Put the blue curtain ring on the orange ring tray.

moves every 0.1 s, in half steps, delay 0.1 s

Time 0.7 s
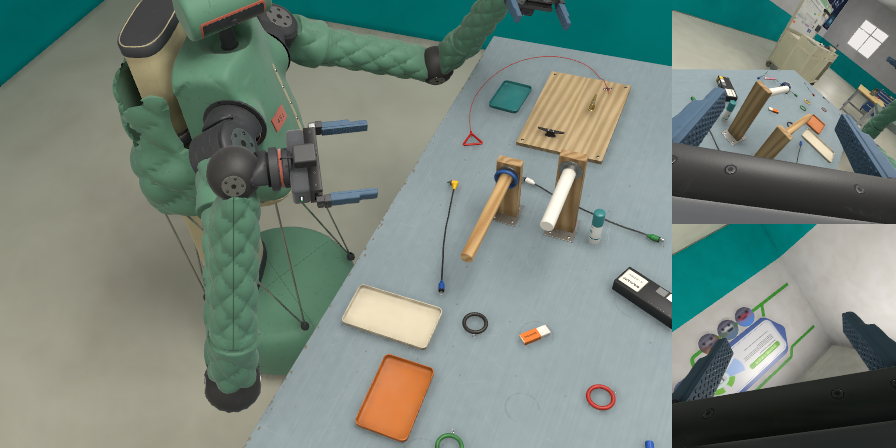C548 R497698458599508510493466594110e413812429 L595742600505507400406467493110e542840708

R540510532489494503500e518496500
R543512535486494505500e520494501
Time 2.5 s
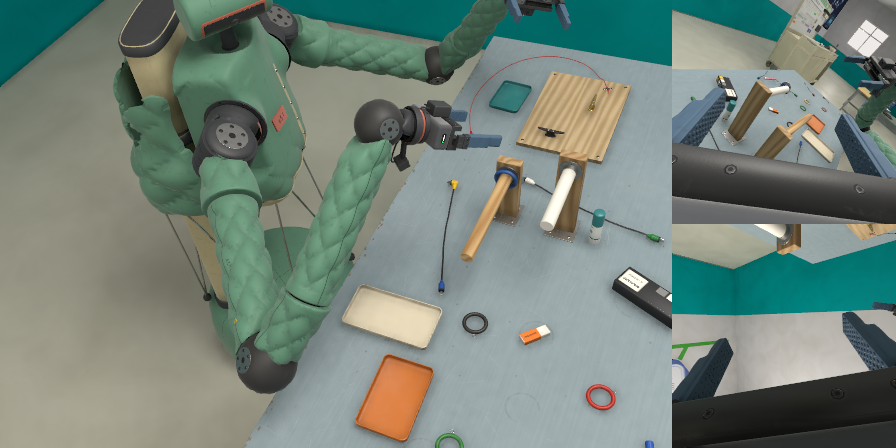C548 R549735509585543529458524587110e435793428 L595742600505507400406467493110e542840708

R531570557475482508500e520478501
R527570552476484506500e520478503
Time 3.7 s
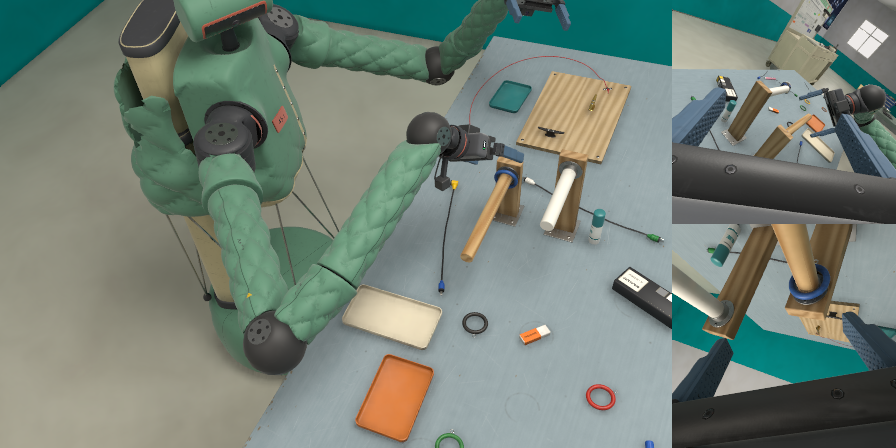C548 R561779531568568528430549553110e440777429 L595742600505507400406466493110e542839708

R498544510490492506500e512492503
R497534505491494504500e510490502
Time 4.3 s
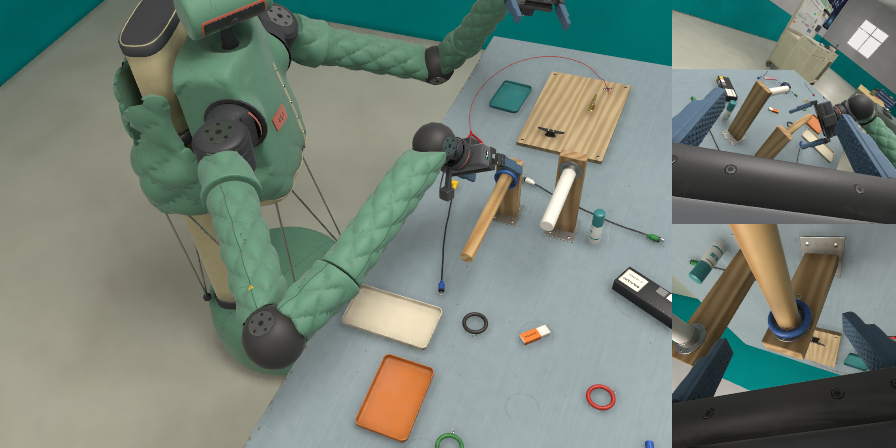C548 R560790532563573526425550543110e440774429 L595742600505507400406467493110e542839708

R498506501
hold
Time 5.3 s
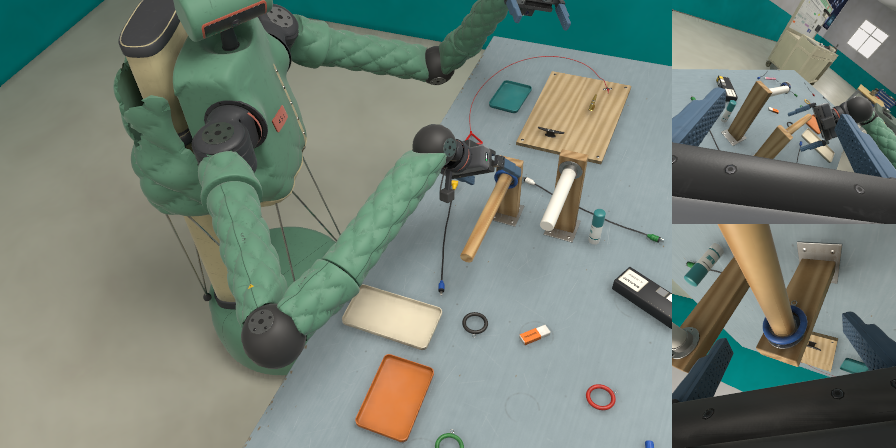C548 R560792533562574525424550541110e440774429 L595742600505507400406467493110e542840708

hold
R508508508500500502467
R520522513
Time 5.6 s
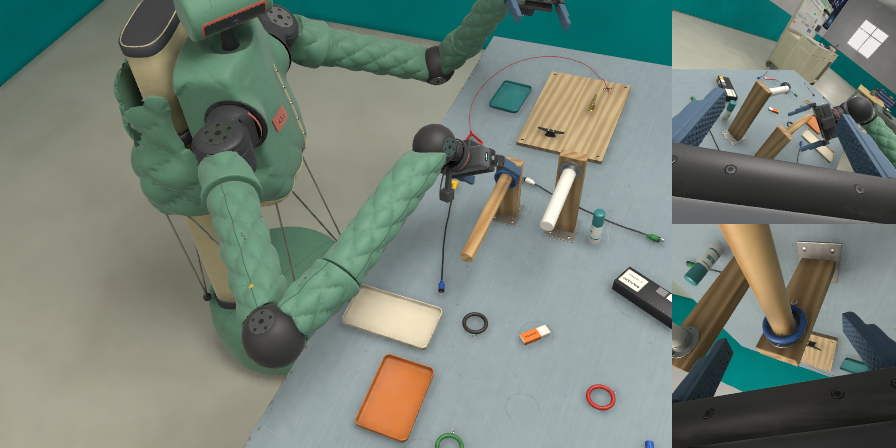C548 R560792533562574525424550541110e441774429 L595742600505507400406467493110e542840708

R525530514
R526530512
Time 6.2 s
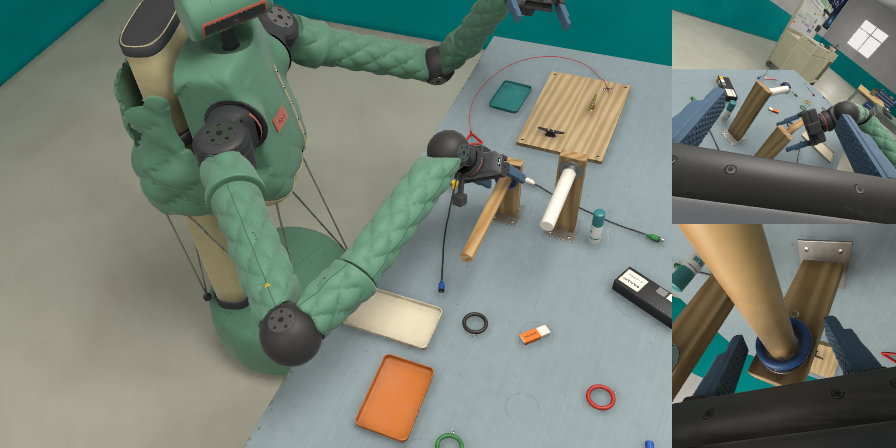C548 R567801536562575525423549541077e448777431 L595742600505507400406467493110e542840708

hold
R498496501500500500460
R498496501500500500460
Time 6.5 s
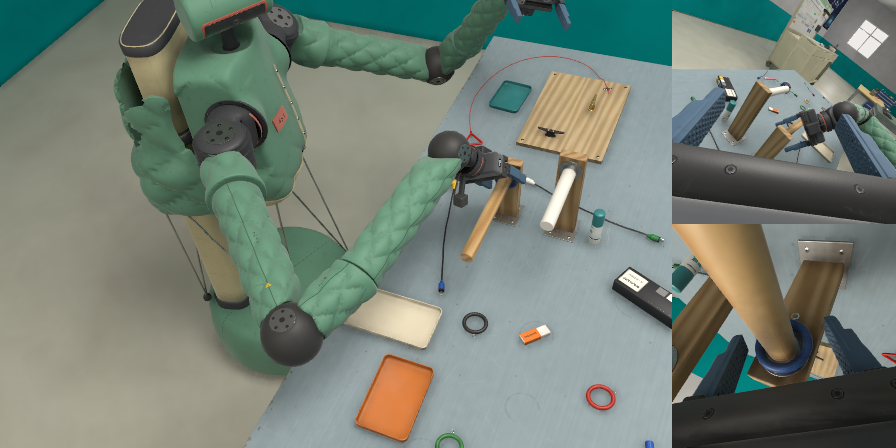C548 R567801536562575525423549541077e448777431 L595742600505507400406467493110e542840708

R500496502500500500460
R499496504498500500490
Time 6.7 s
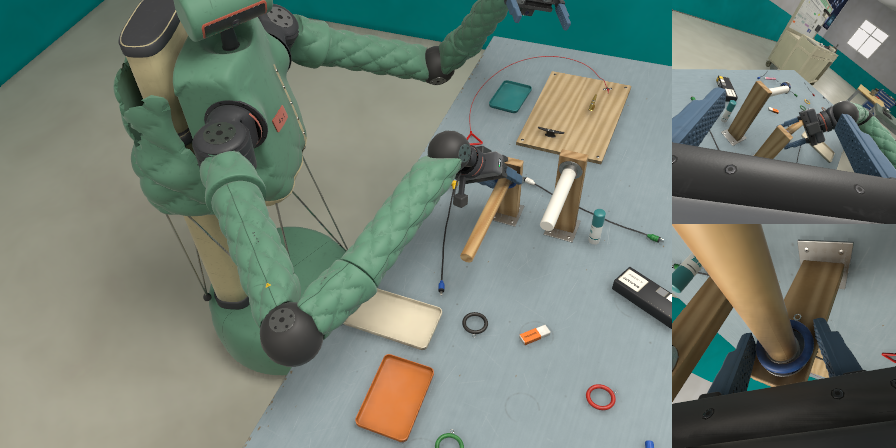C548 R567801536562575525423549541054e448777431 L595742600505507400406467493110e542840708

R499496504498500500490
R497498503500500500490
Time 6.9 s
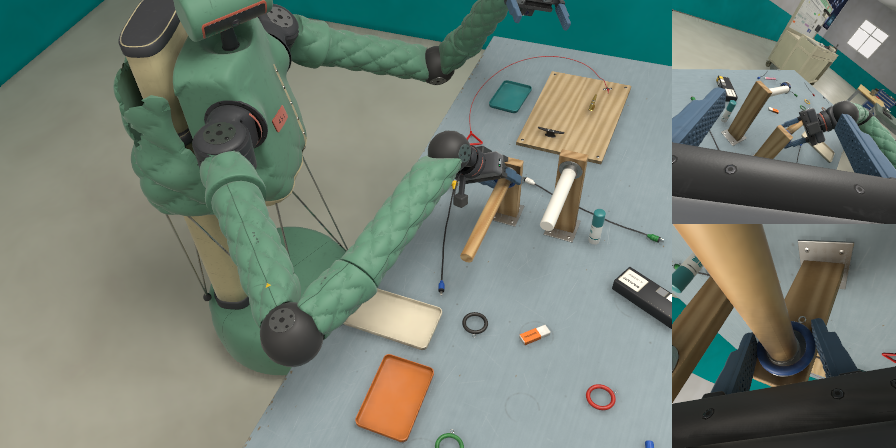C548 R567801536562575525424550541054e448777431 L595742600505507400406467493110e542840708

hold
hold
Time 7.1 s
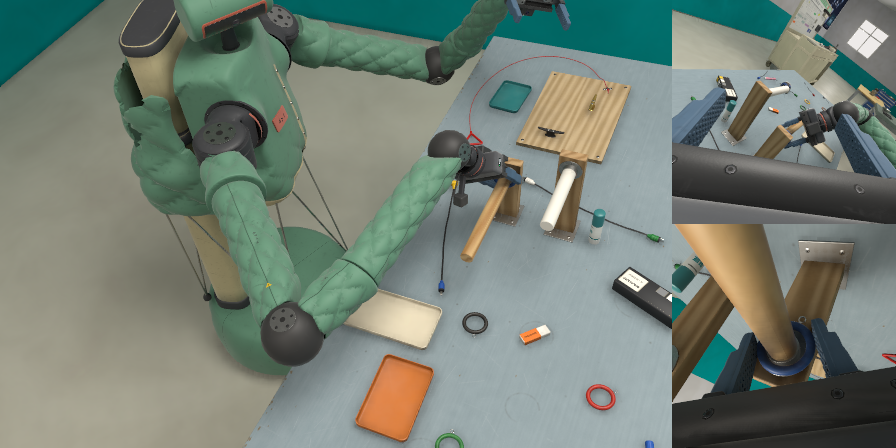C548 R567801536562575525424550541054e448777431 L595742600505507400406467493110e542840708

R499496504
hold
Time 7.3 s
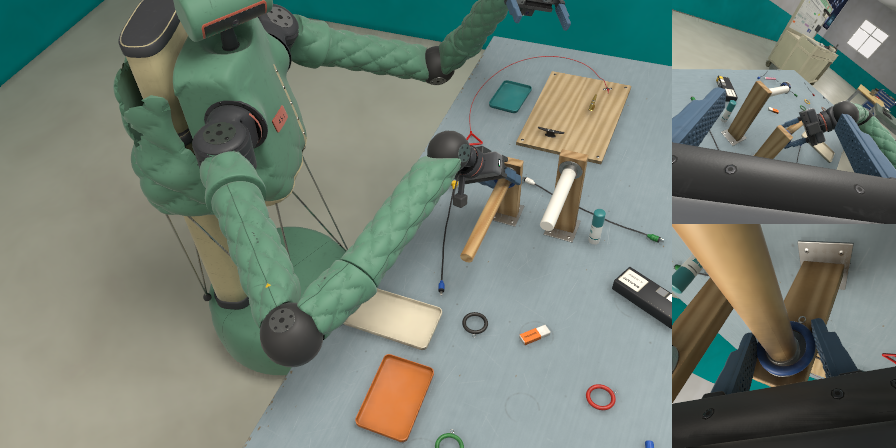C548 R567801536562575525424549541054e448777431 L595742600505507400406467493110e542840708

hold
R492492490
R484488473
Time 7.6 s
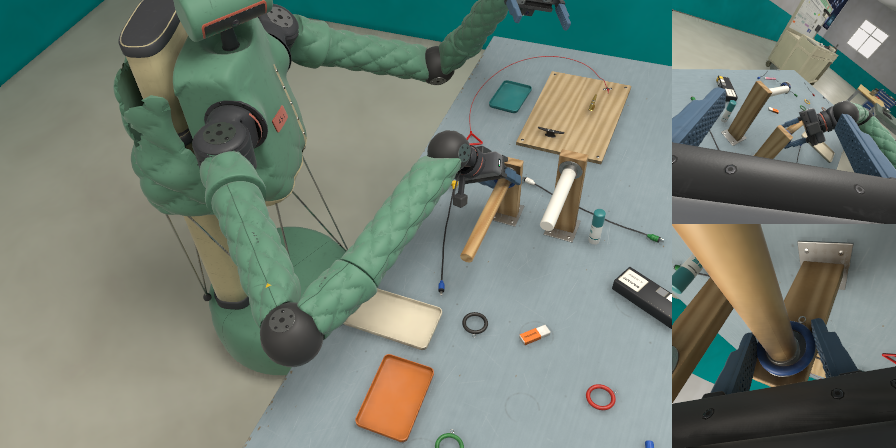C548 R567801536562575525423549541054e448777431 L595742600505507400406467493110e542840708

R475490457
R469494449
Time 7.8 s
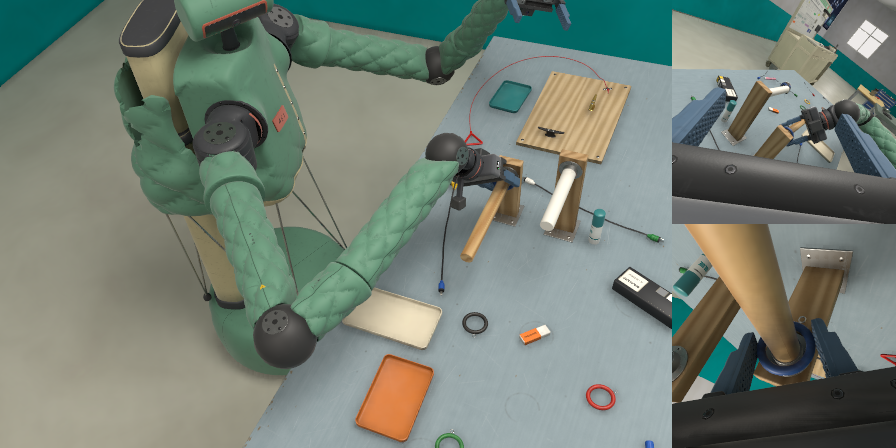C548 R564799531562575525423550541054e442777429 L595742601505507400406467493110e542840708

R465498440e434498482
R462496435e428496485
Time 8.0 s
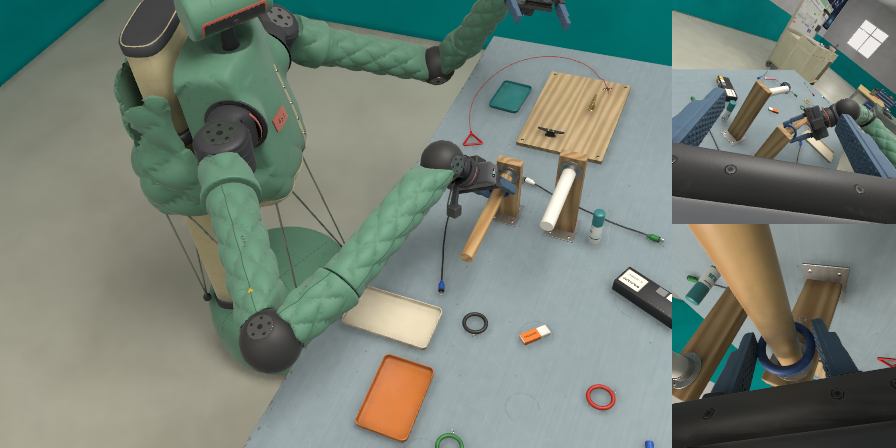C548 R561800524562575525424550541054e434776427 L595742600505507400406467493110e542839708

R461496433e427500486
R459498430e422504489
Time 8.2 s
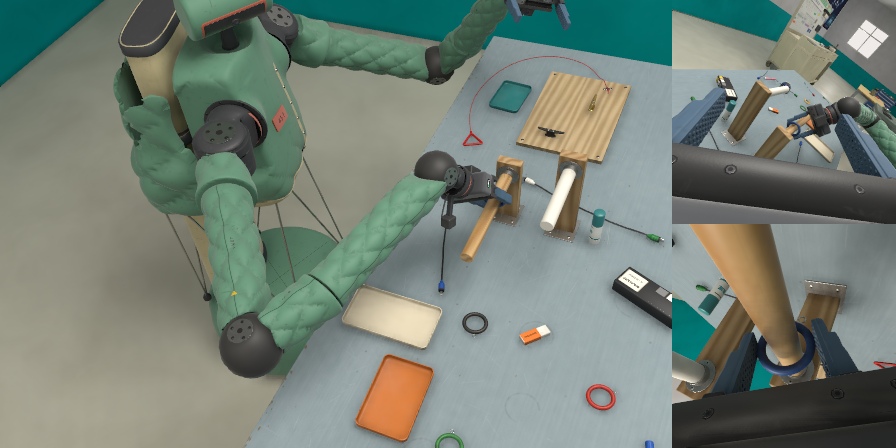C548 R558799519562575525424550541054e430776426 L595742600505507400406467493110e542839708

R456496426e418502490
R457496424e419498493
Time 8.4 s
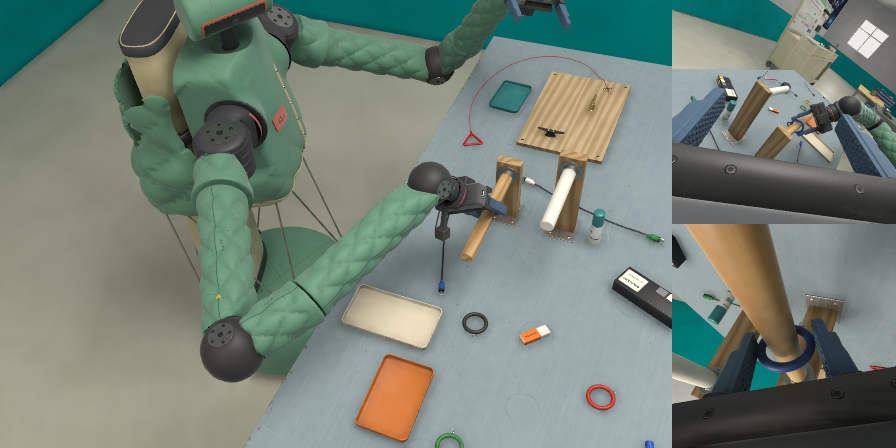C548 R553800509562575525424550541054e416776424 L595742600505507400406467493110e542840708

R457496424
R456494426
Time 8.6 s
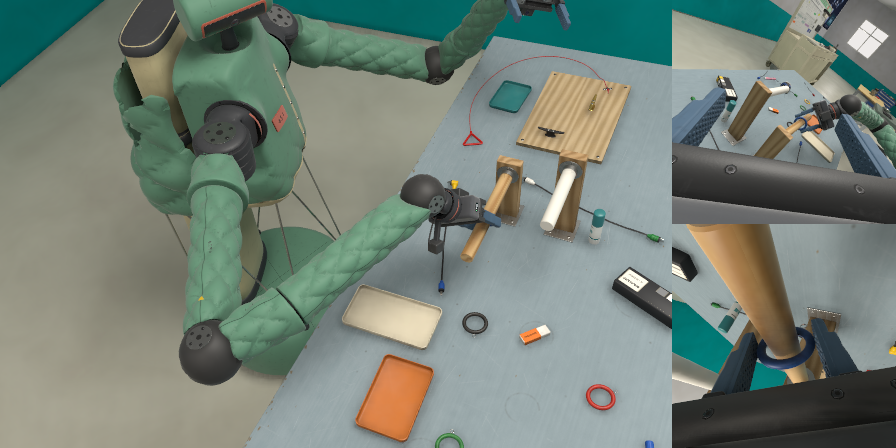C548 R549799501562574525424550541054e407775424 L595742600505507400406467493110e542839708

R458496428
R457496424
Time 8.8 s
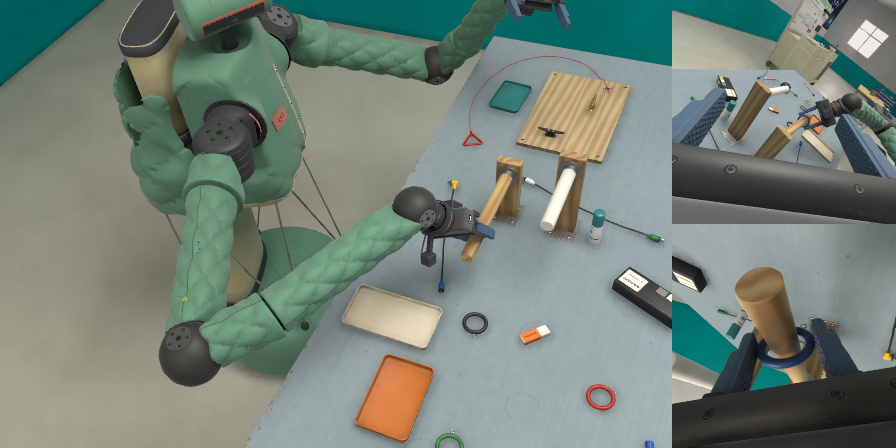C548 R545799495562575525424550541054e402775424 L595742600505507400406467493110e542839708

R458498426
R459498424498500500500
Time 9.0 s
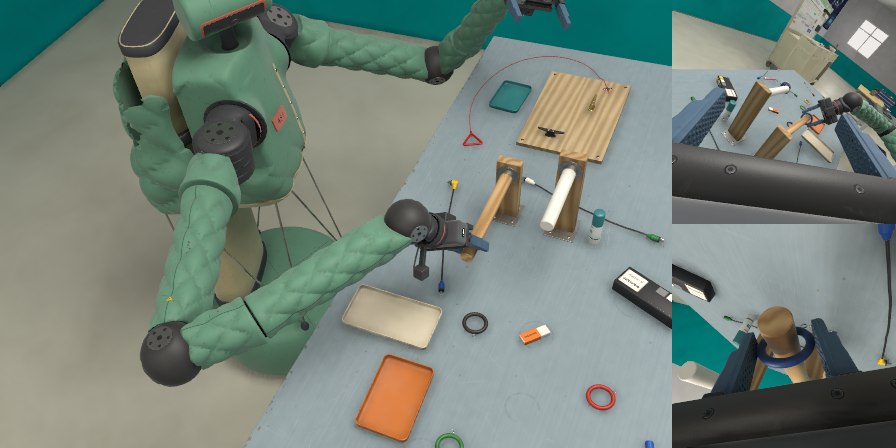C548 R540799485562575525424550541054e389775425 L595742600505507400406467493110e542840708

R463496431490498498500
R466494438483498494500
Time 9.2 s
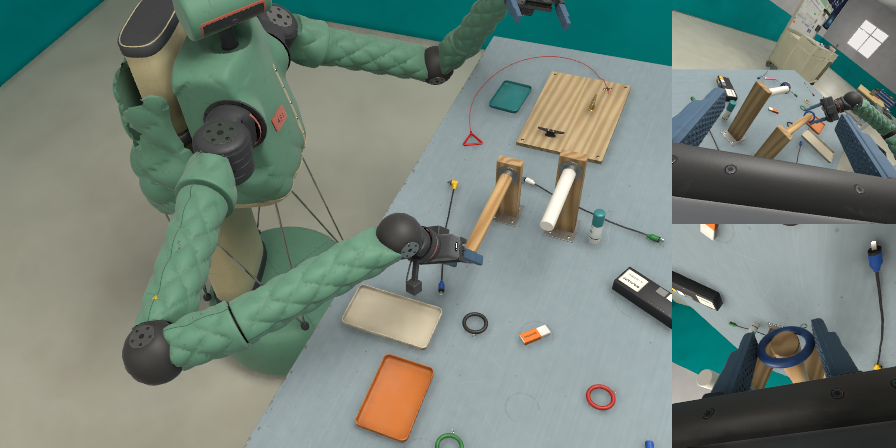C548 R537800479562575524424550540054e386774425 L595742600505507400406467493110e542840708

R469494443473498493500e462502505
R470492445466498494500e470504505
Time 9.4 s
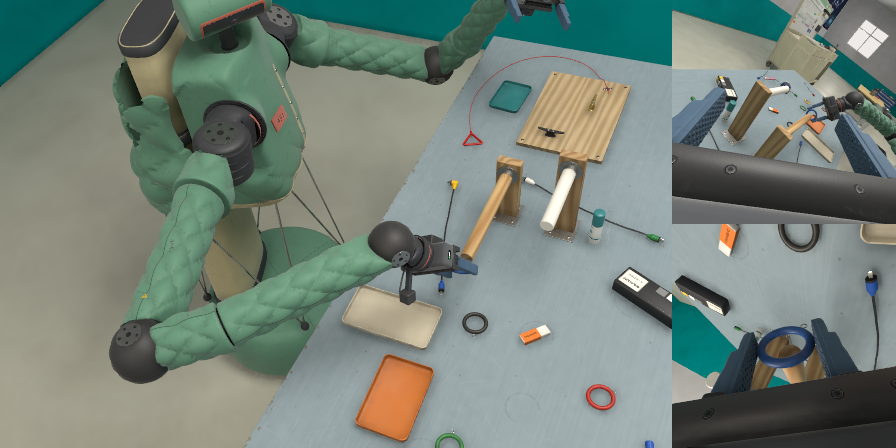C548 R533799471564575517425557534054e377774427 L595742600505507400406467493110e542840708

R471490450462496495500
R467492451462496497500
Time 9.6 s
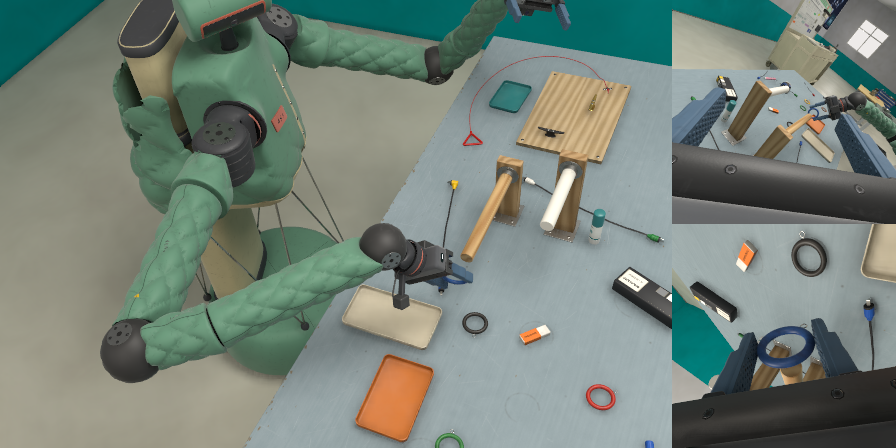C548 R530798465565575508426562525054e373774428 L595742600505507400406467493110e542840708

R464494452461498499500
R463494450463498501500
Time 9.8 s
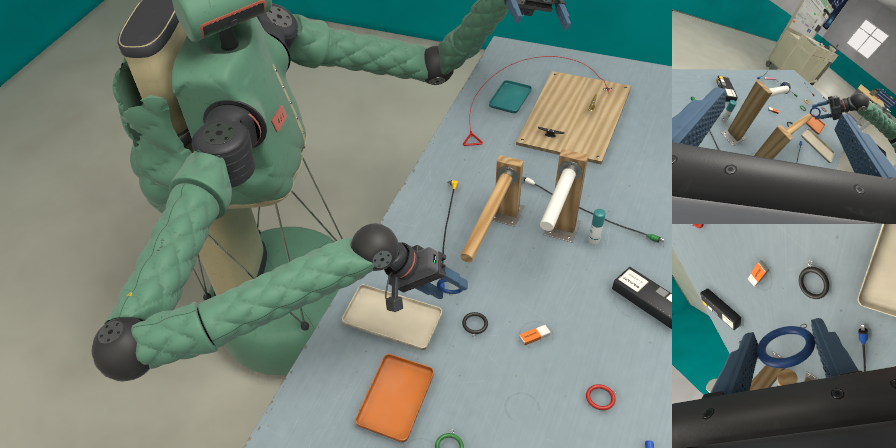C548 R526798459566575498426565515054e369773429 L595742600505507400406467493110e542840708

R462498452464496506500
R462500452463496508500
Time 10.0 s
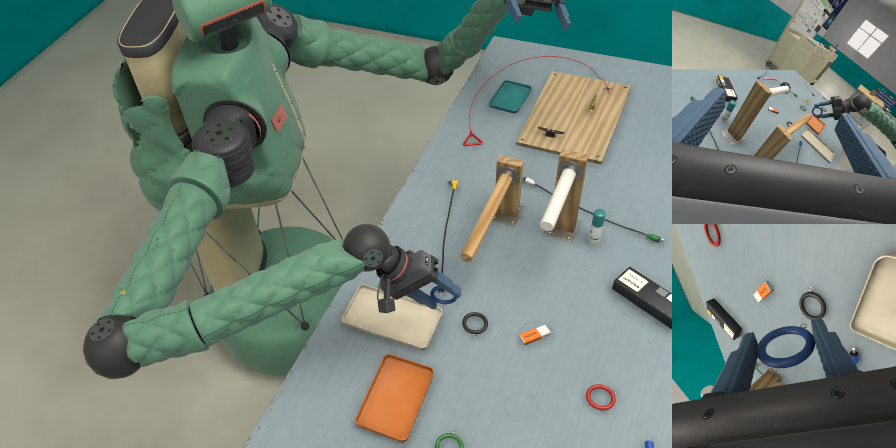C548 R522798454565575490425566505054e365773430 L595742600505507400406467493110e542840708

R460502451462496511500
R460502453464496514500e489502503
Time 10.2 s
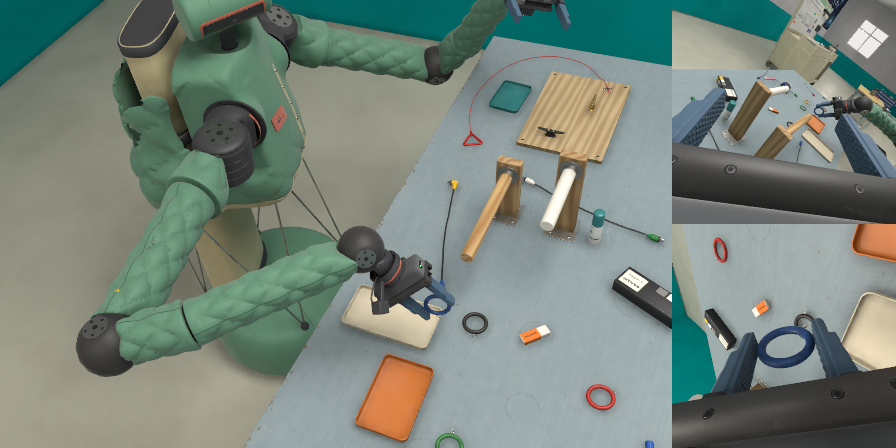C548 R519799449562576480422563495054e362772431 L595742600505507400406467493110e542840708

R458504453465496516500
R459506455467498517500
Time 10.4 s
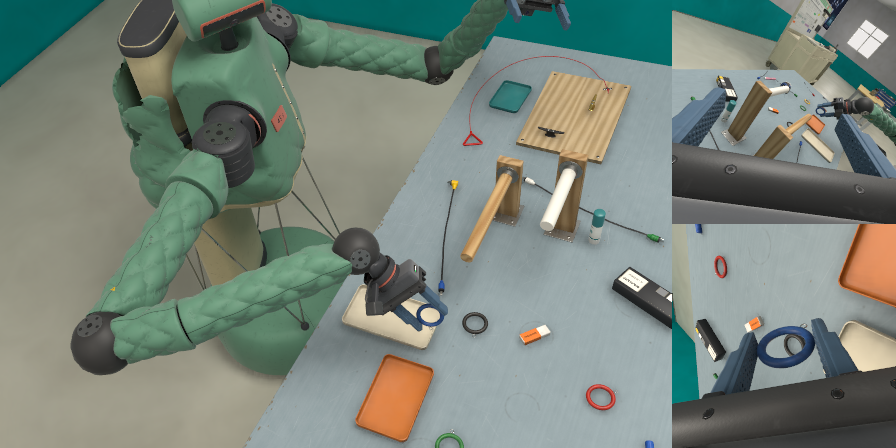C548 R514800444559576472419557486054e360772432 L595742600505507400406467493110e542840708

R458512453466498521500
R459512455468496523500
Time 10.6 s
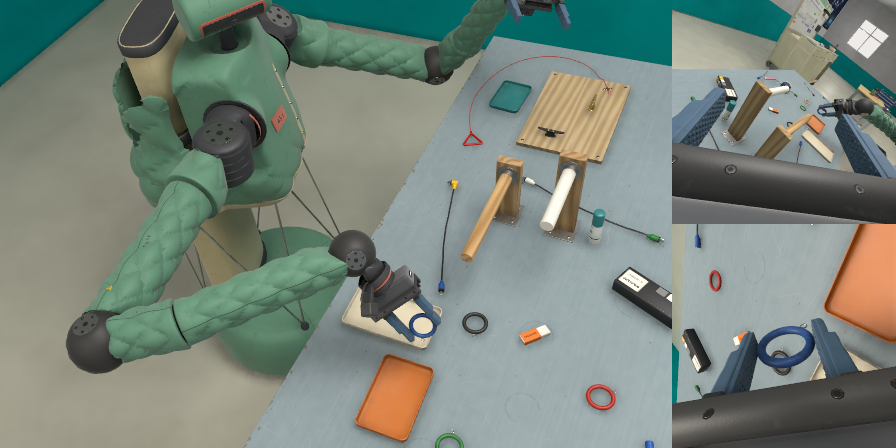C548 R510801439554576463416549479054e358771432 L595742600505507400406467493110e542840708

R459514455472496524500
R459518457473496526500
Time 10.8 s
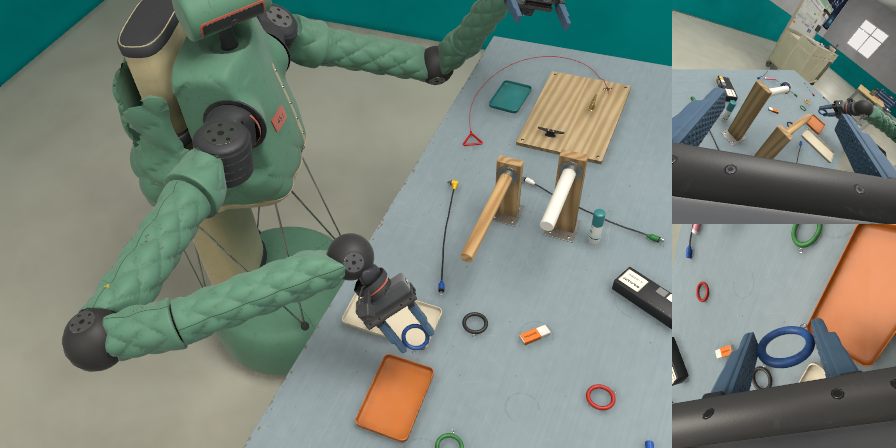C548 R507802435549576457413542474054e357771433 L595742600505507400406467493110e542840708

R458522459475496529500
R462526462478496530500
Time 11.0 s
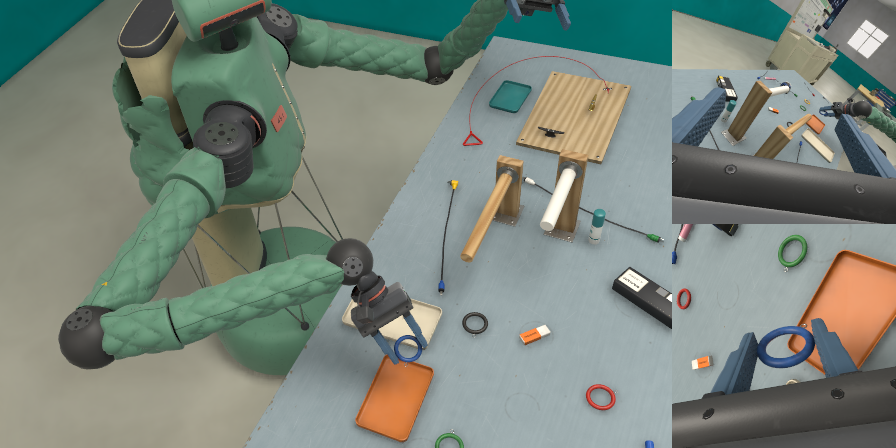C548 R502806429541576449409527468054e355769433 L595742600505507400406467493110e542840708

R465530465480496530500e518504494
R470530472483498529500e518504492
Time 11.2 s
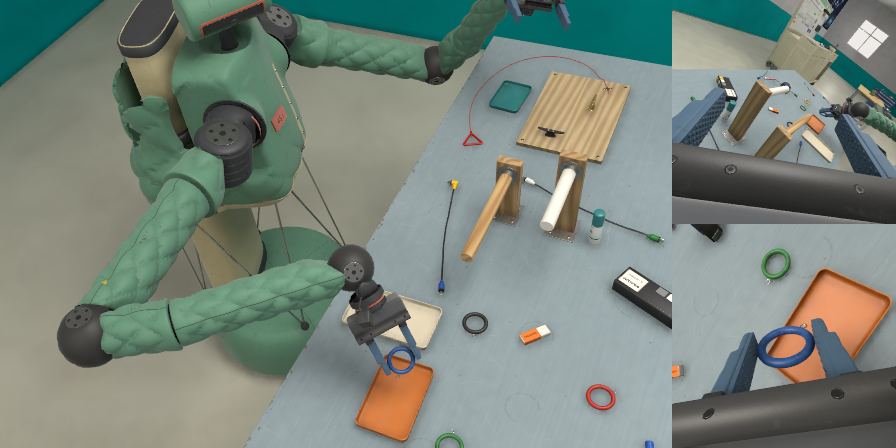C548 R498809425533576445407515465054e356769433 L595742601505507400406467493110e542840708

R478526480488498524500
R484522488491498518500
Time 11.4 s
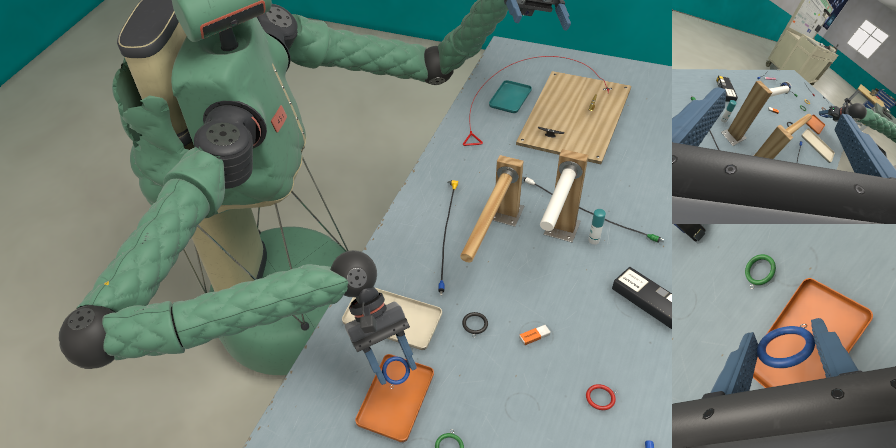C548 R496813422527576441407505464054e357768433 L595742600505507400406467493110e542840708

L497496503
R496500501499500504500
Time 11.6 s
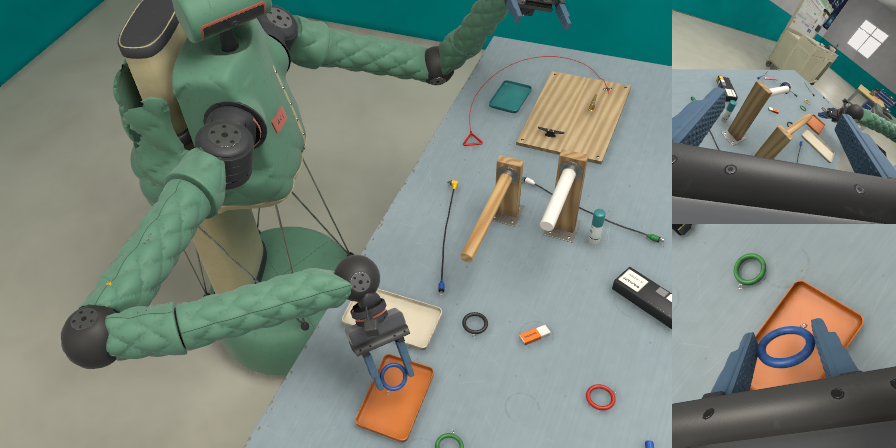C548 R495814422524576440407500463054e357768433 L595742600505507400406467493110e542840708

hold
R500496502
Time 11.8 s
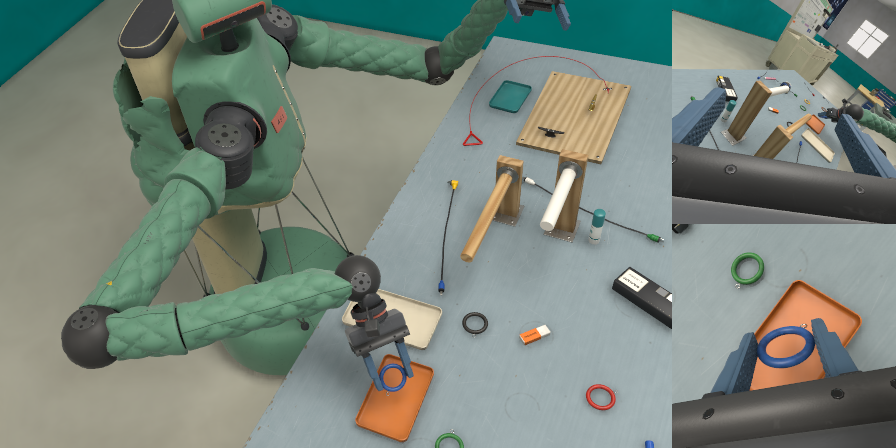C548 R495814422523576440407500463054e358768433 L595742600505507400406467493110e542840708

R500500502
R500512498
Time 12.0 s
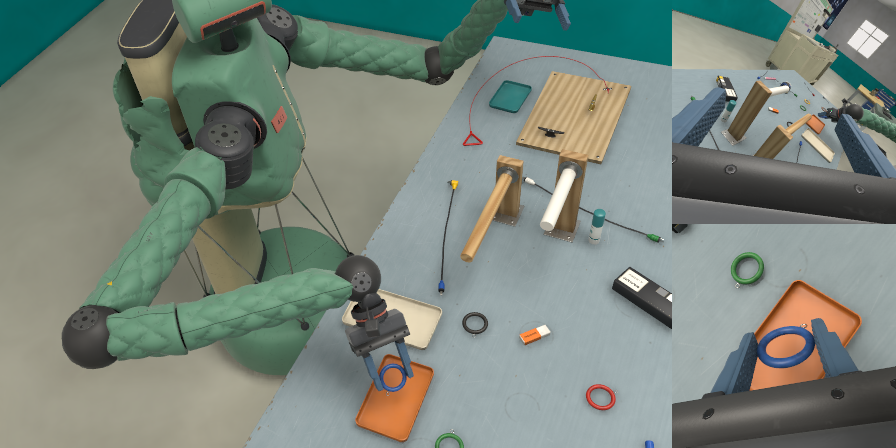C548 R495814422523577440407500463054e358768433 L595742600505507400406467493110e542840708

R501528494
R502540492
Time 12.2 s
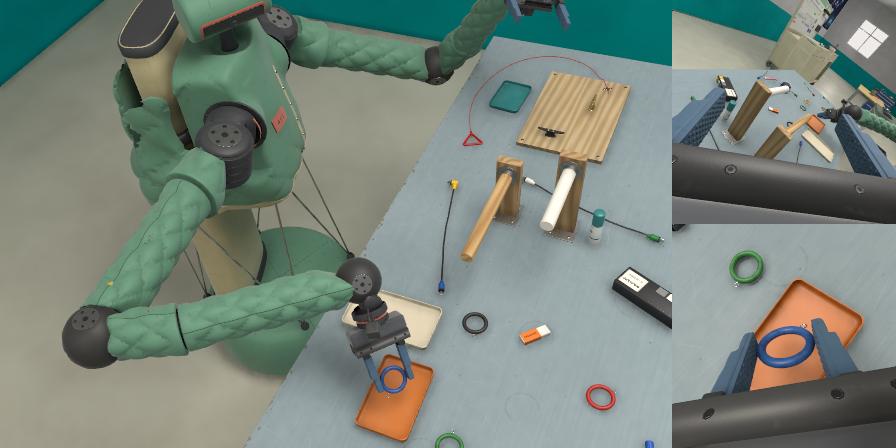C548 R495816421523577440407500464054e358768433 L595742601505507400406467493110e542840708

R499544496
R498540501
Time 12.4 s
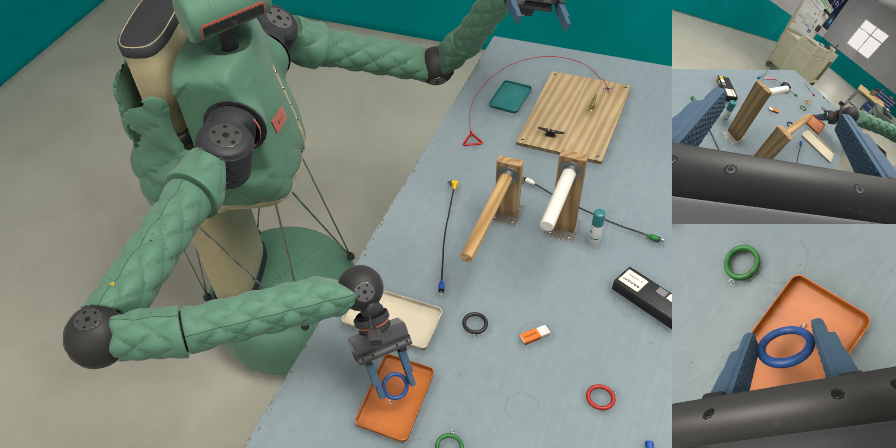C548 R496822420523577440407500464054e359768432 L595742600505507400406467493110e542840708

R496534507
R495524511
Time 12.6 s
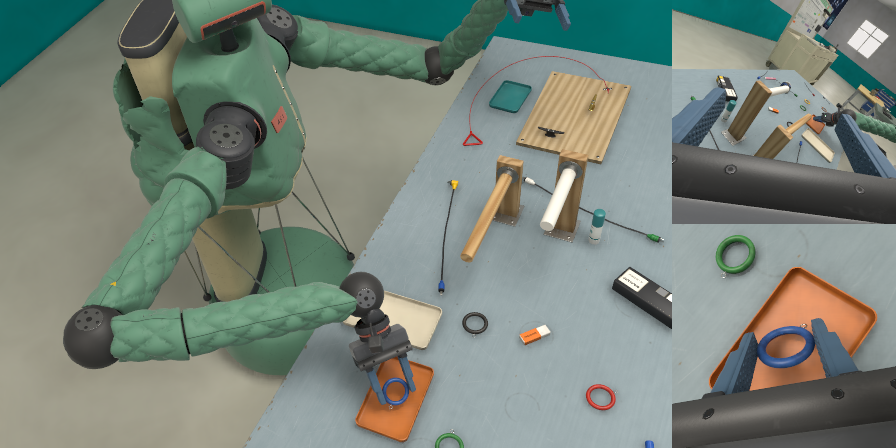C548 R496827420523577440407500463054e359768432 L595742600505507400406467493110e542840708

R495518511500500498500
R496510507
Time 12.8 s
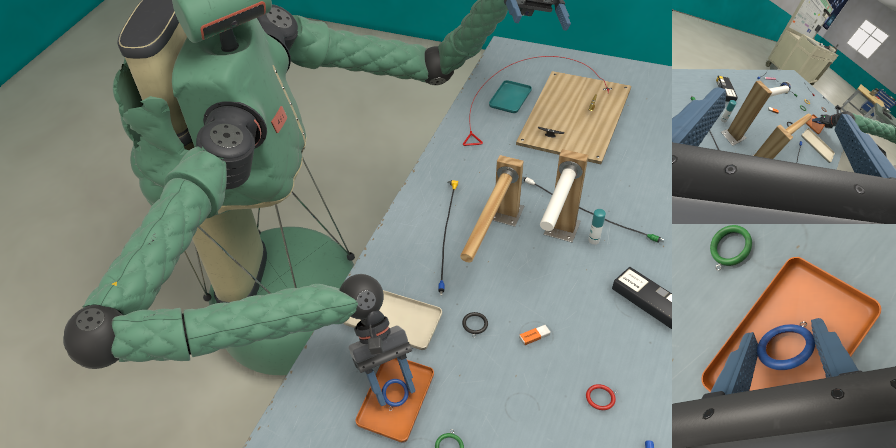C548 R495828421524576440407500463054e359767432 L595742601505507400406467493110e542840708

hold
hold
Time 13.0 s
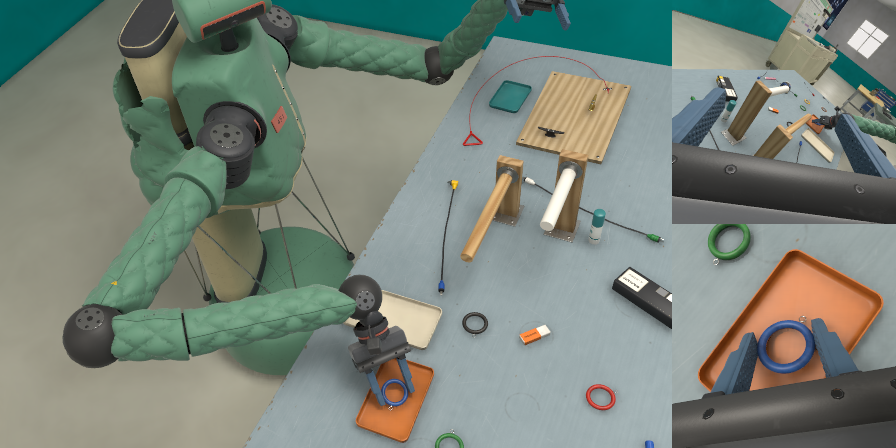C548 R495829422524576440407501463054e359767432 L595742601505507400406467493110e542840708

hold
R498498501500500500515
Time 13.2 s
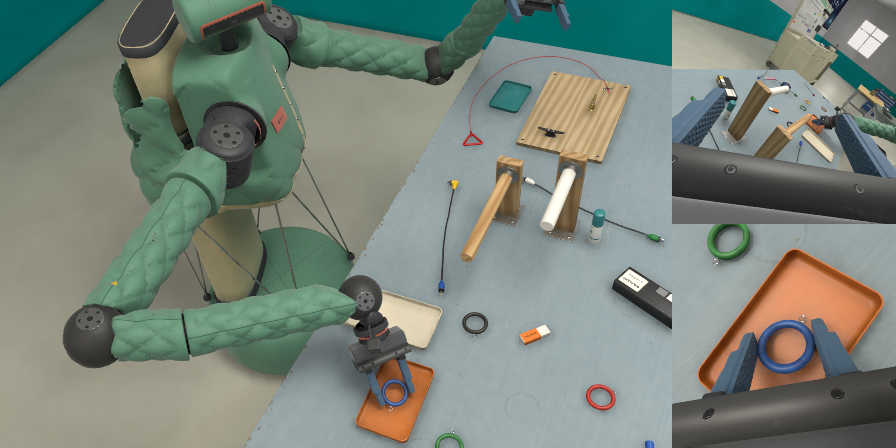C548 R495829422524576440407501463054e359767432 L595742600505507400406467493110e542840708

hold
hold
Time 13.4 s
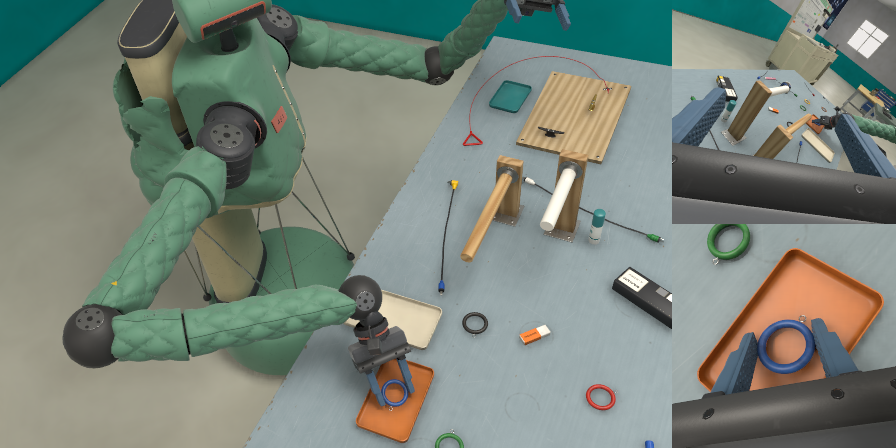C548 R495830422524576440407501463055e359767432 L595742600505507400406467493110e542840708

hold
R500492502
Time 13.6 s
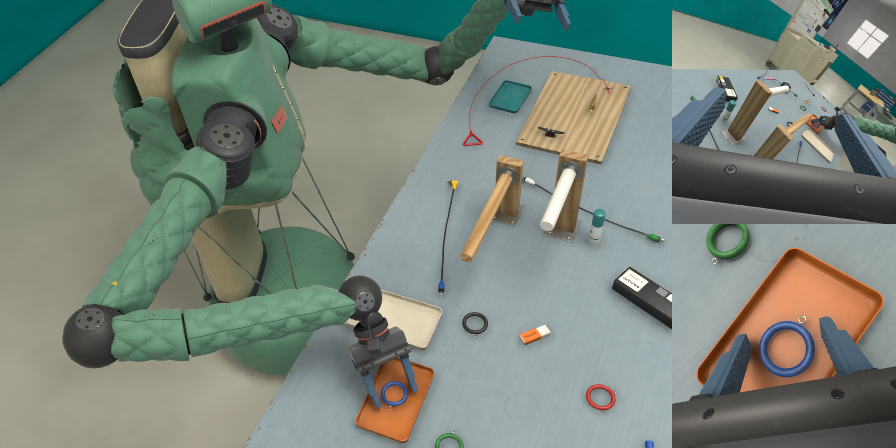C548 R495830422524576440407501463069e359767432 L595742600505507400406467493110e542840708

R499472504
R496448509e500510498
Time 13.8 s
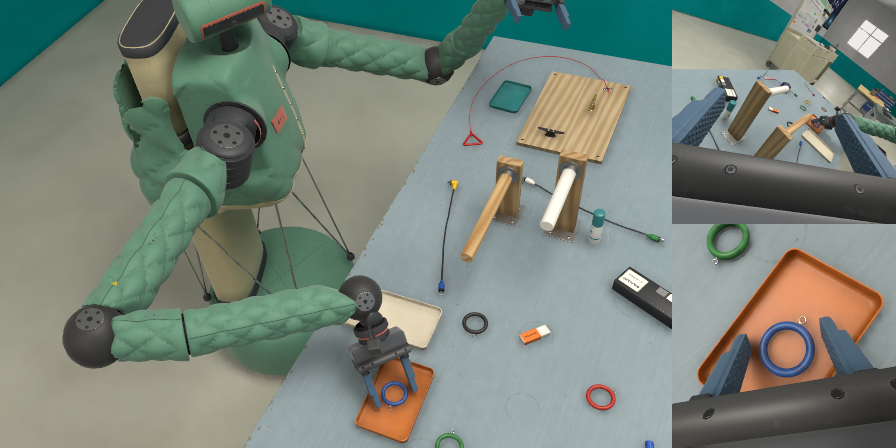C548 R495828422524576440407501463069e359767432 L595742600505507400406467493110e542840708

R490424522
R486406534
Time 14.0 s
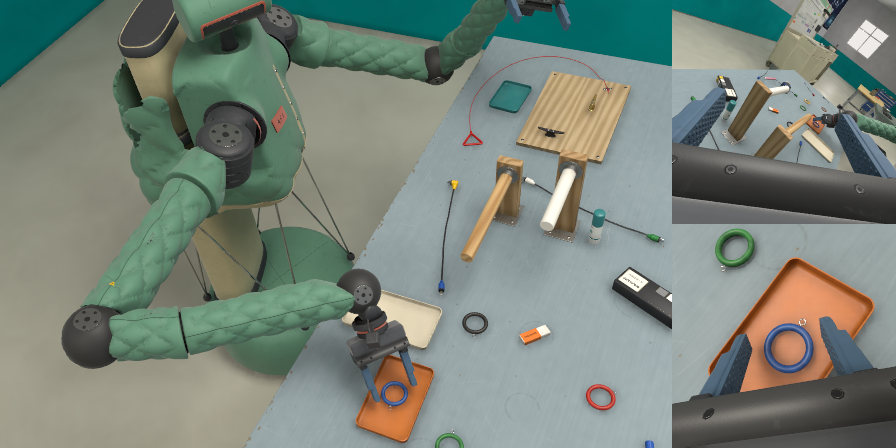C548 R494820423524576440407501463069e357768433 L595742600505507400406467493110e542840708

R483402543
R483406545
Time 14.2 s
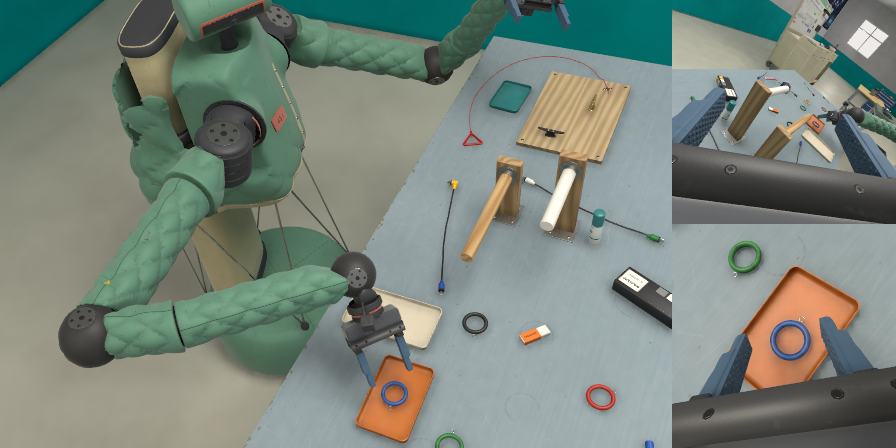C548 R493810428524576440407501463069e356768433 L595742601505507400406467493110e542840708

R485426537e509508496
R488450526e514512495
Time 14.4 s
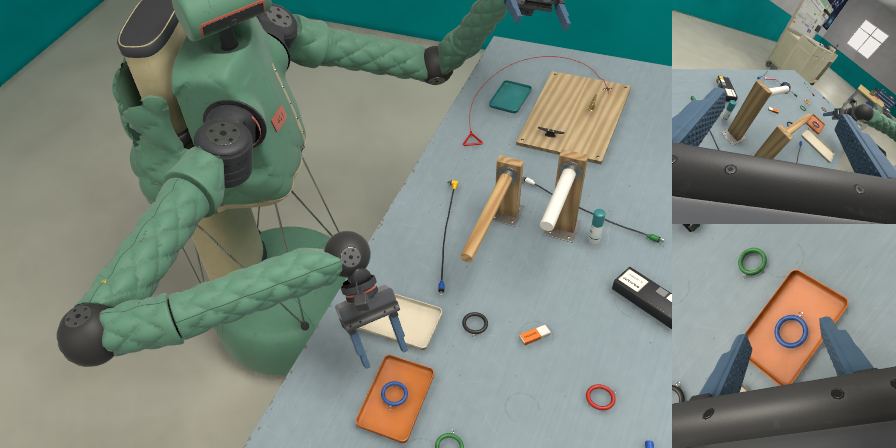C548 R491802432524576440407501463069e356768433 L595742601505507400406467493110e542840708

R492472515e515508496
Re511498497
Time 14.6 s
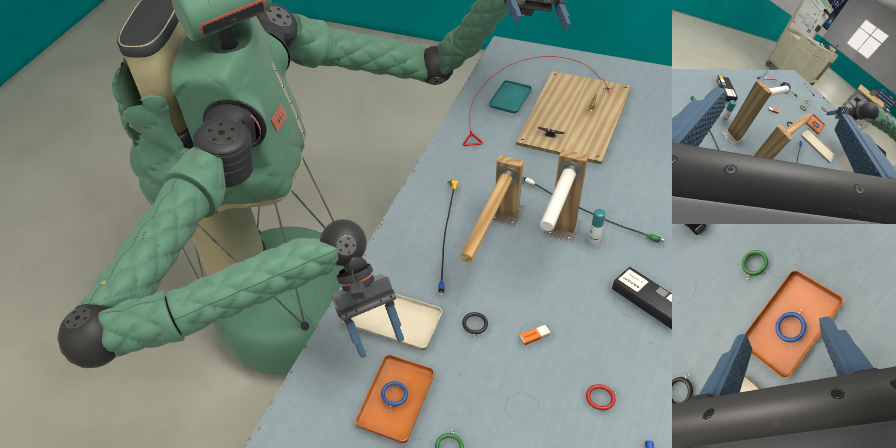C548 R490799433524576440407501463069e356769433 L595742600505507400406466493110e542840708

hold
hold
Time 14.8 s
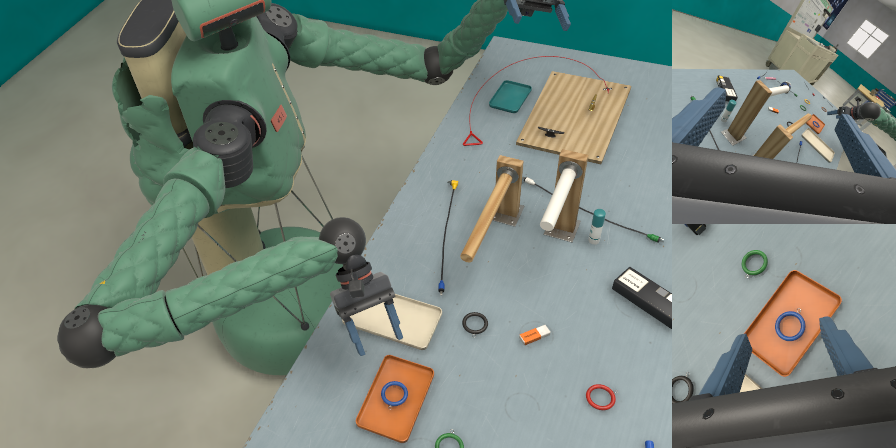C548 R490799434524577440407501463069e356769433 L595742600505507400406467493110e542840708

hold
hold
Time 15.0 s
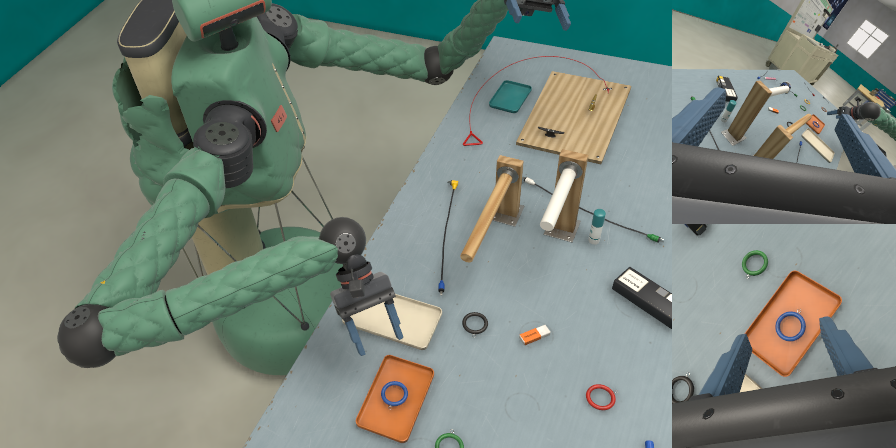C548 R490799434524576440407501463069e356768433 L595742600505507400406467493110e542840708

hold
R500496502
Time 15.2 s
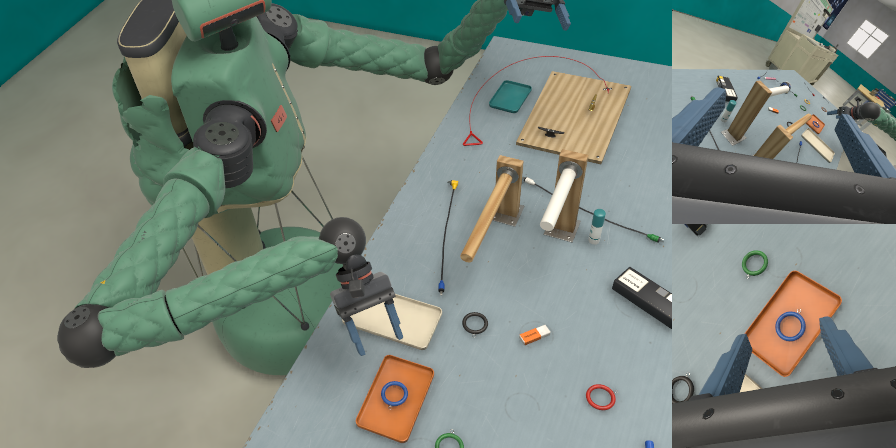C548 R490799434524576440407501463069e356768433 L595742600505507400406467493110e542840708

hold
hold
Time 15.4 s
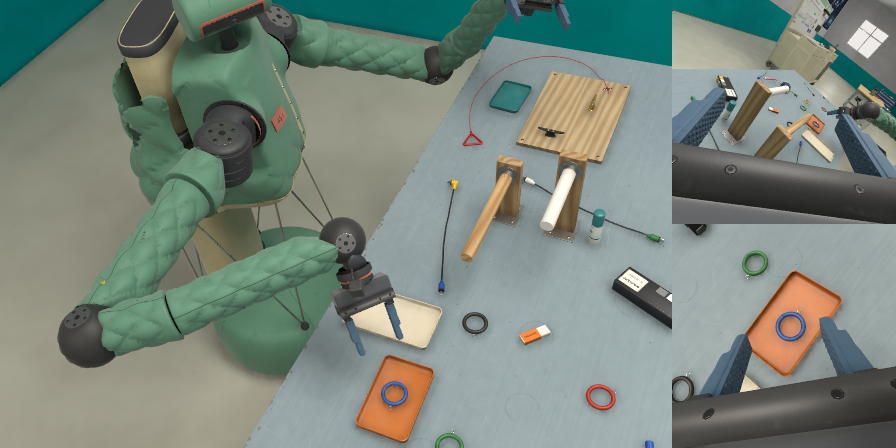C548 R490799434524576440407501463069e356768433 L595742600505507400406467493110e542840708

hold
